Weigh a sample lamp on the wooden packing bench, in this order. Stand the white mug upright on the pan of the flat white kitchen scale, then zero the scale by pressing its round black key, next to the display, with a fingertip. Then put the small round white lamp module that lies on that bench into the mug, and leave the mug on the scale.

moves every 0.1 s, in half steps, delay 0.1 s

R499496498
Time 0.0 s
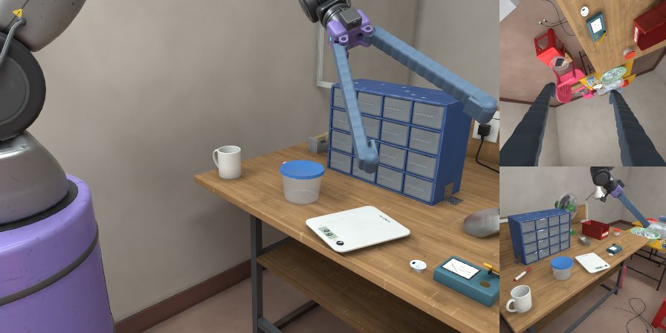C522 R578557419536555425592466519190e484418452

R494500508503500500500
R485504523505498503494
R470508545509498505500
R455514565515498506495
R448518579518496509500
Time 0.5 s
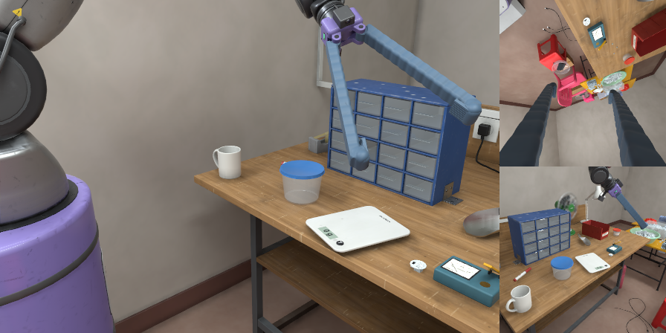C522 R570560431535562430593468519179e479416454

R446520585519496510496
R447522587522496511500
R445522588522496511495
R443520585520498512500
R444522589523498512496
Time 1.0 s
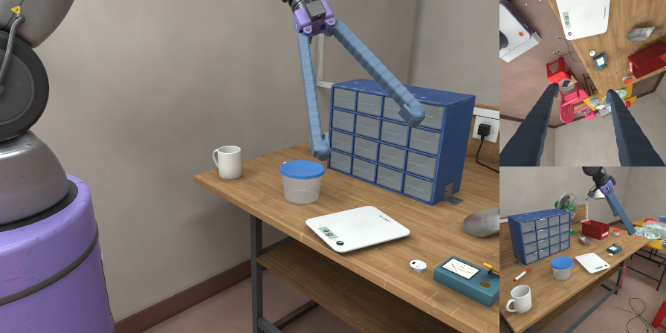C522 R557566453533575442595472518170e470412456

R445522588523496512500
R444518587522496511495
R444520589522496511500
R445522591523496512496
R445520588523498512500
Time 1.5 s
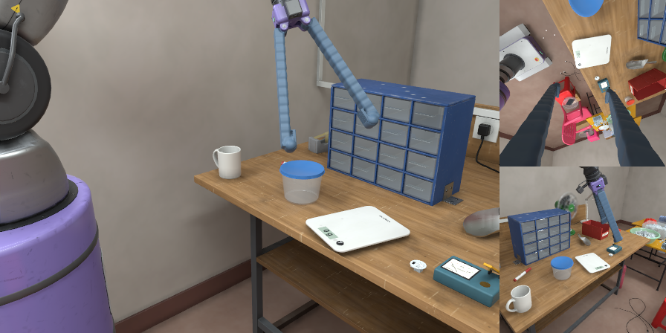C522 R542573478527587458596478517157e463409458

R444520589523498512495
R444520589523496512500
R447520587523496512495
R445520588523496512500
R444522589522496511496
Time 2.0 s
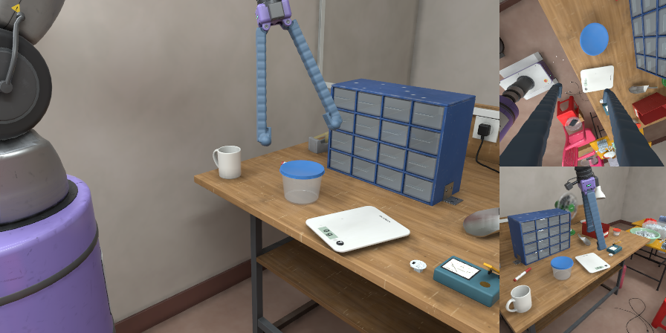C522 R528579503520595476597484517147e459409460

R445520588522496511500
R445520588523496512495
R445520588523496512500
R444520589523496512495
R444520589523496512500
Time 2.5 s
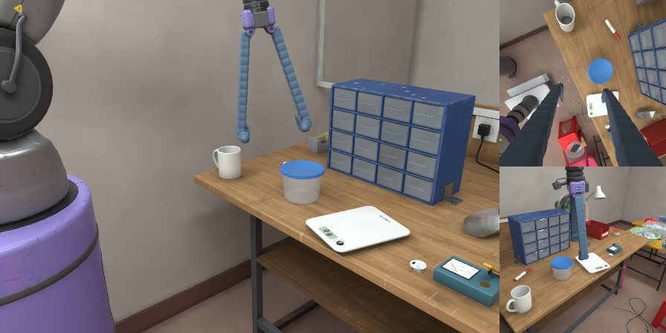C522 R511586530511599496598490518133e456410464

R447520590523496512496
R447520590522496511500
R445520591522496511497
R445520588522496511500
R447522587519496510496
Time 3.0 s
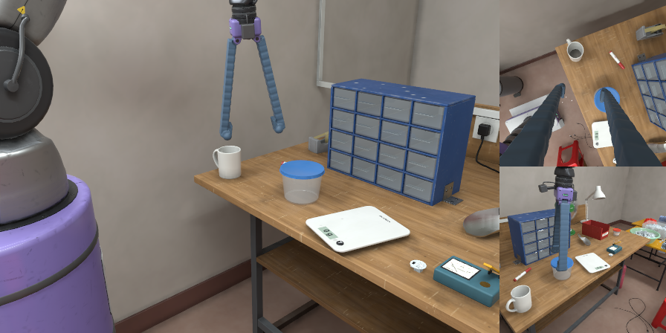C522 R498592553503599511598494520126e455414470

R445526588519496510500
R445530588520496509495
R452536580523496509500
R455542575524496511500
R470540558519496510500
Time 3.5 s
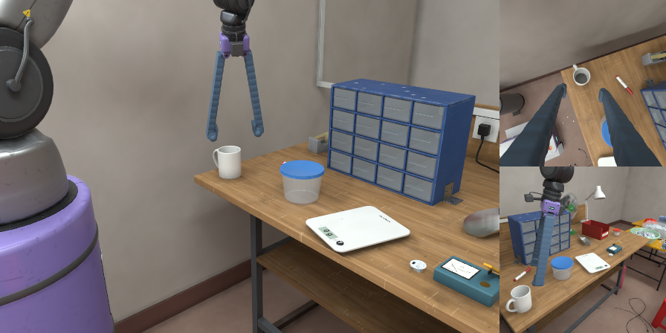C522 R484602576495596527597499523117e455422480

R483534537
R491522520507498502500
R495508507
R499498498
hold
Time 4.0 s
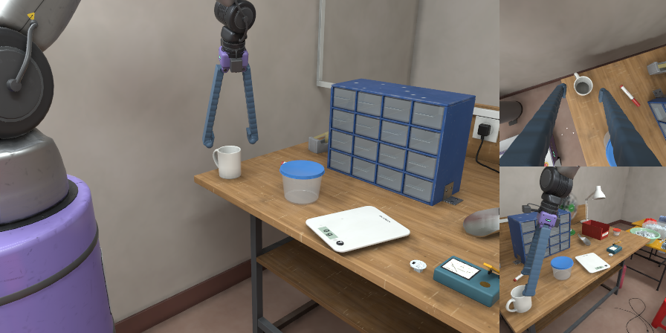C522 R482608581492594532597500525117e457426484

R497498500500500500500
R499496498
hold
R498506504
R498522510500498500500
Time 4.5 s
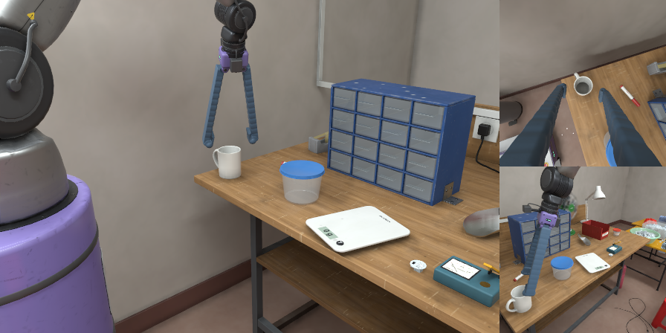C522 R482609582492594532597500525117e457427484

R495540517
R494554521
R491558520500498500491
R492550519
R496540514502500499481
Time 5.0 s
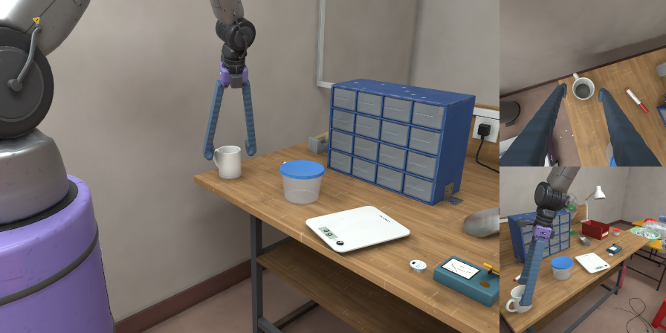C522 R480623587491595531596501527108e460438493

R496528511
R495518507
hold
hold
hold
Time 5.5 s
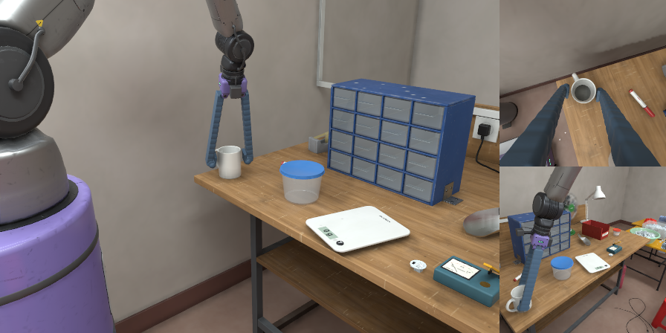C522 R480628589492595531596500526096e460441496

R500496500500498500480
hold
hold
hold
hold
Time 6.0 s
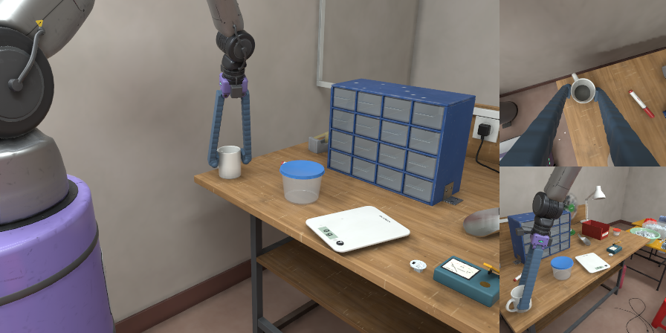C522 R480628589491595531596500527083e460442496

hold
R497496497502500499490
R499494496
R502480490500502500500
R510462484
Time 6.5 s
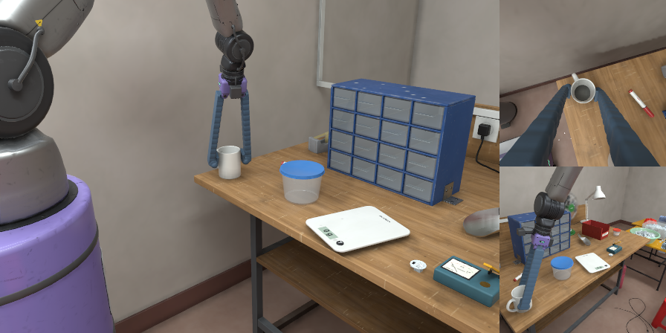C522 R480627588492594532596500526082e460440495

R521442462500504500500
R531428444500508500500
R541424430498510501500
R546428427498508501500
R550438426497510500500
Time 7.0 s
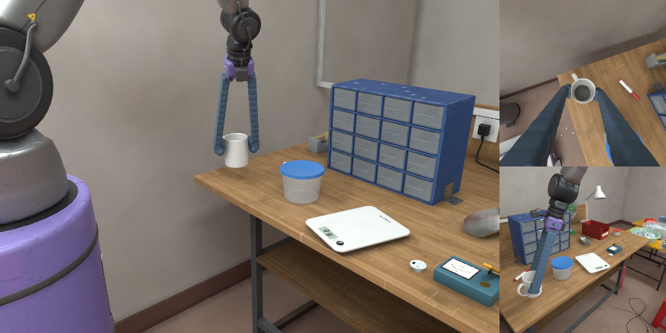C522 R491608571494594534598500519082e462425479

R553444423497512500500
R558450422497512500500
R562456418497514500500
R567464417497516500500
R568474419497516500500
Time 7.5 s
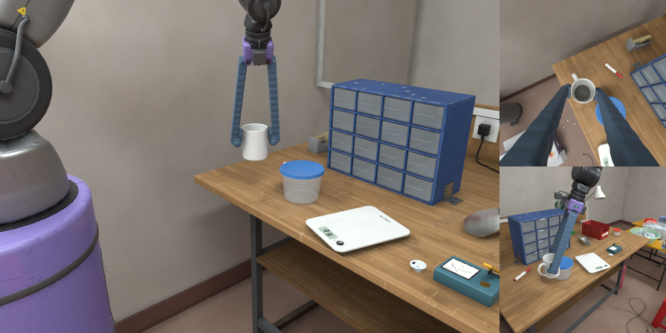C522 R506597551497594534600500507082e466413462

R571482419497516500500
R575488421499516498500
R576492420499518498500
R575498421496518498500
R576504423496518498500
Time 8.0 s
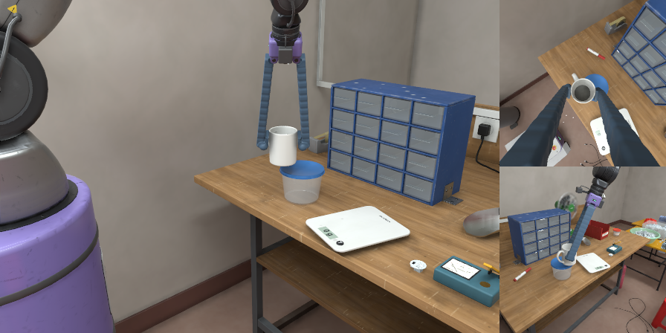C522 R526595529502594534600501491082e474410449

R577508424499516498500
R576514425499516498500
R574520429497518500500
R570526438496516498500
R568528444497514497500
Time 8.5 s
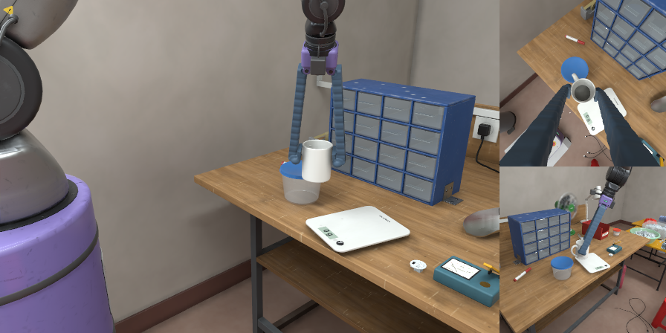C522 R547601510507594532597501476082e486413440

R563532451500514497500
R562534452500514497500
R563538454499512498500
R560540456499510498500
R553542464499510498500
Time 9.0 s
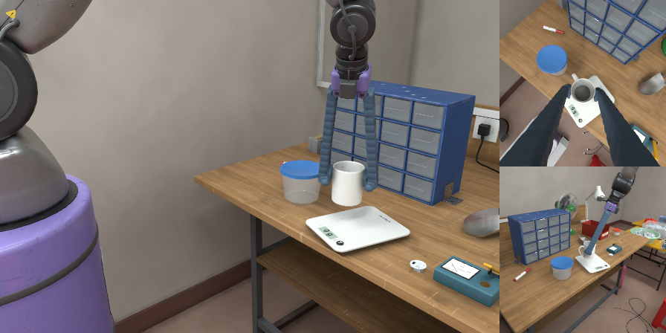C522 R565612497510594531594501466082e500422436

R546538471499508498500
R526532481497506497500
R511524491
R500508497
hold
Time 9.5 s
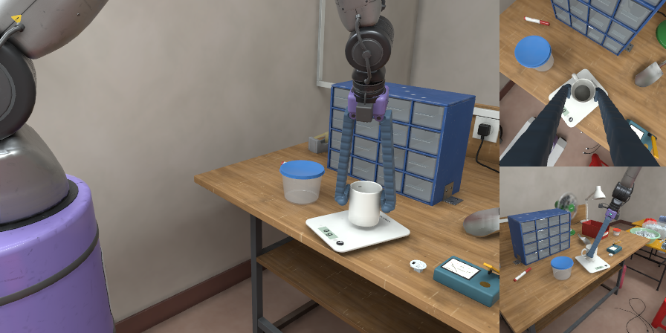C522 R572621492513595530592500461082e506428436

hold
R499496498
hold
hold
R499498498
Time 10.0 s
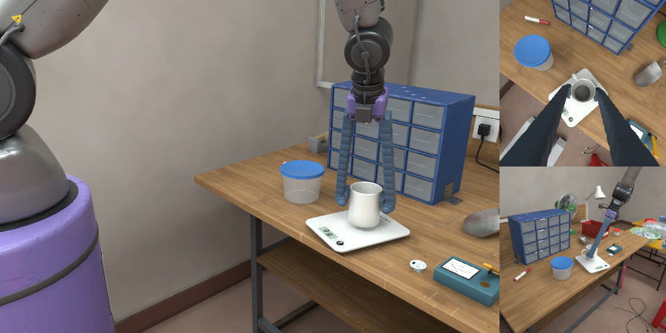C522 R572621492513595530592500461082e506428436

R499502498
R500506500
R497506500
R497504500502500499500
R499502498
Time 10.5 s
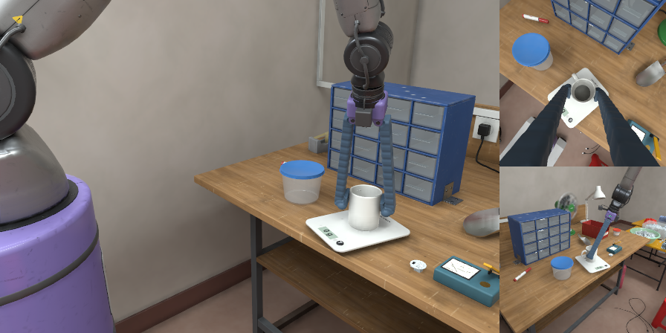C522 R572623492513594530592499461082e507430437

R499494498
hold
hold
hold
hold
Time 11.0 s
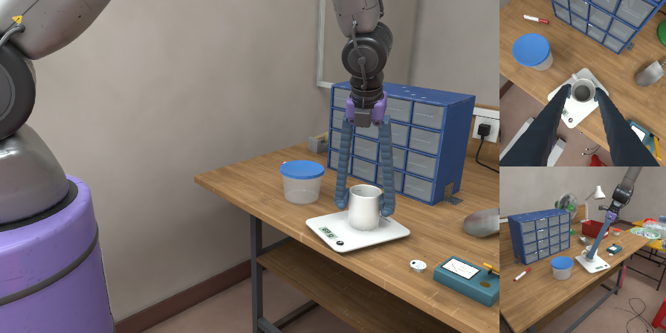C522 R572623492513594530592499461082e507430437

hold
R499496498500500500525
hold
hold
hold
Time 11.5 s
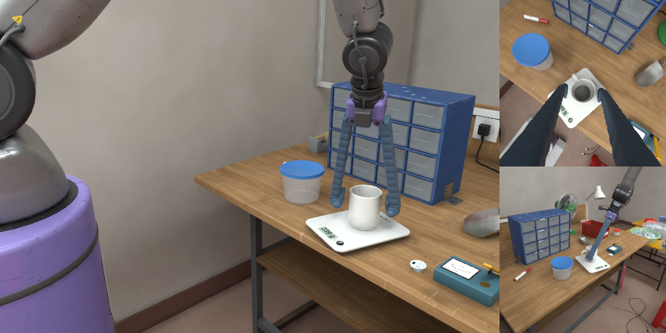C522 R572623492513594530592500461108e507430437

hold
hold
hold
hold
R499494498
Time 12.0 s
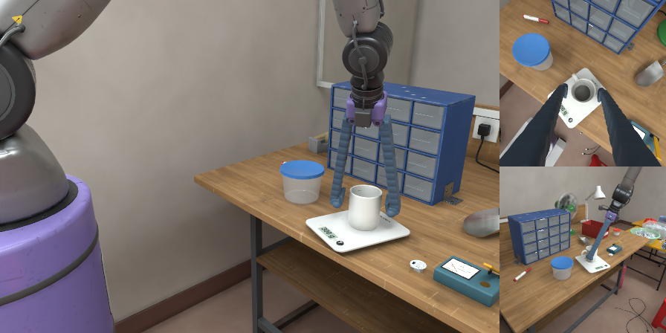C522 R572623492513594530592500461108e507430437

hold
R499494498
hold
hold
R495478491
R492456484498502501500
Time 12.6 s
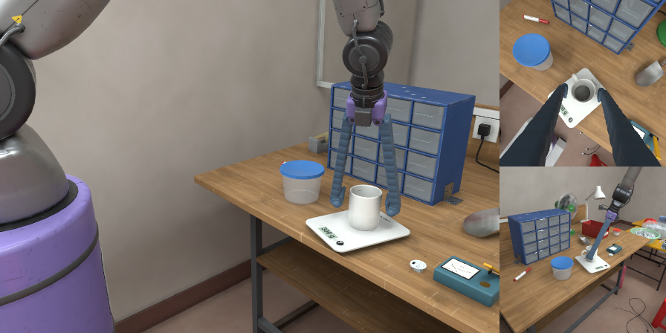C522 R572621492513594530592500461108e506428436

R486436473497502503500
R482434465496504501487
R481456467497516500500
R482480471497528500479
R482500471494532499500
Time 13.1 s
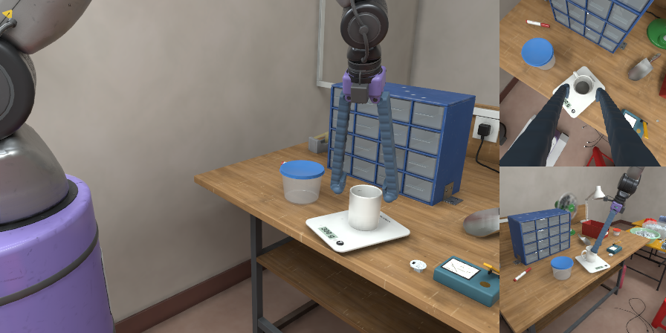C522 R568609484516595527588499453089e497417431

R481506467493532498486
R480506470494530499500
R483506475497524500500
R485508476497520500486
R488506479497518500500
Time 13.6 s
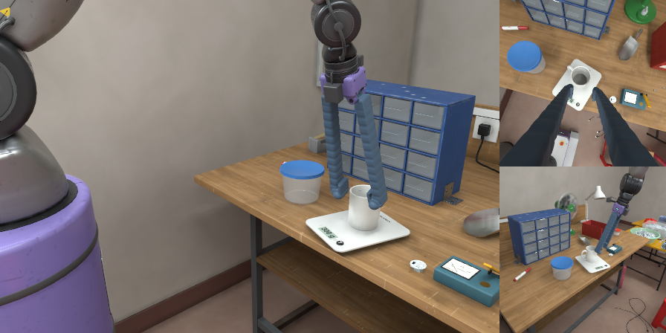C522 R563611477523596519572496431063e492415434

R490504485497514500500
R493504488497512500500
R493504488497512500500
R493504488497512500500
R494504489497512500500
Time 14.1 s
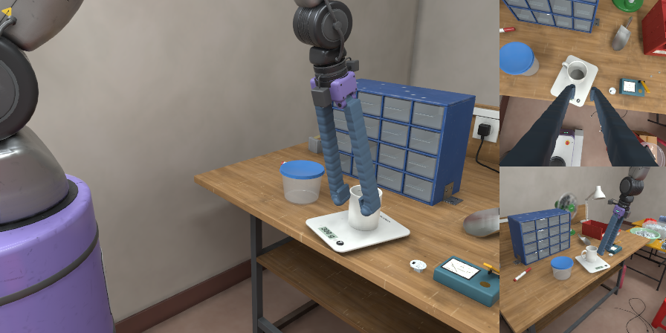C522 R561613474525596513562494422054e491415436

R494502489497512500486
R494502489497512500500
R494504489497512500500
R492506491499512498500
R492506491499514498500
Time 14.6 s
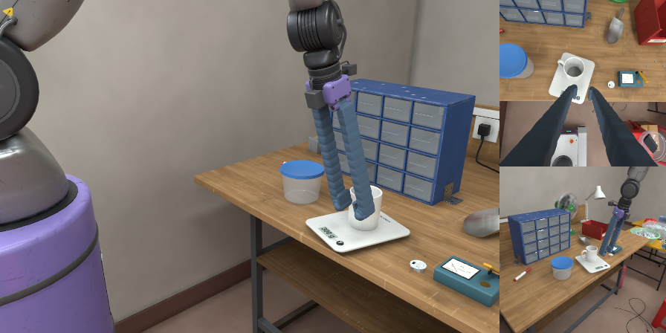C522 R559615471526596509553493415040e491415438

R494506489497514500486
R493512488497518500500
R491520486497526500500
R491524486497530500485
R493528488497534500500
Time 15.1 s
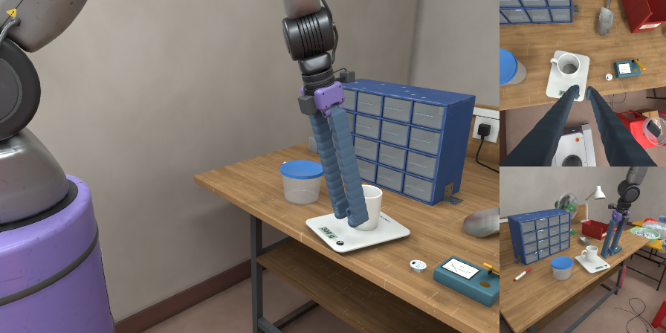C522 R558619468527596502537491408021e492419443

R494530489494534499488
R496530495494530499500
R496528498497522500500
R499526498
R499518498499502498500
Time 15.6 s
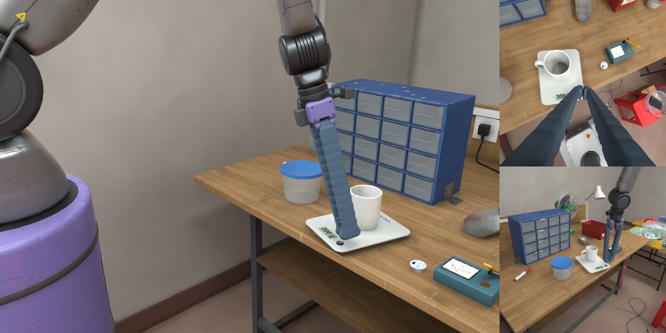C522 R557629467526596492512488401000e495427452

R499508498
hold
hold
hold
hold
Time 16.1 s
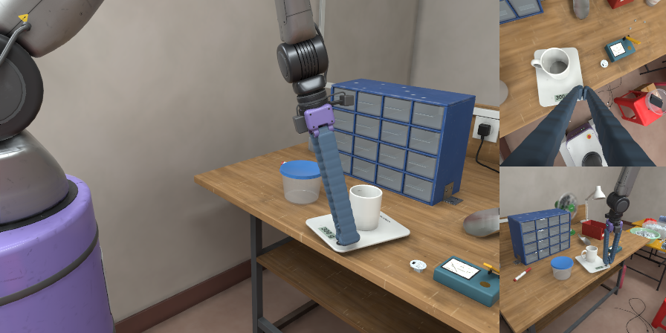C522 R557631467527596491512487402000e496428453

R498500501
R498502501
R498504501
R498504501
R497504500
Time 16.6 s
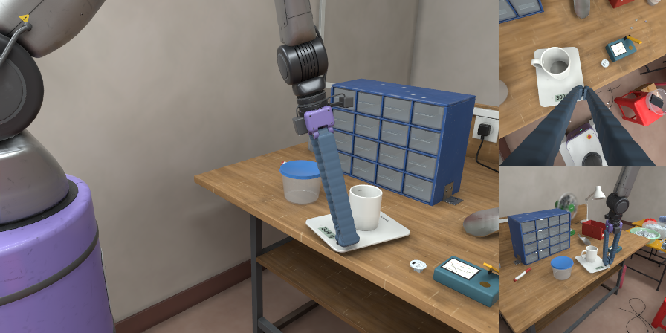C522 R556632467527596491512487402000e496429454

R499504498
R499504498
R500504500
R500506500
R500496500
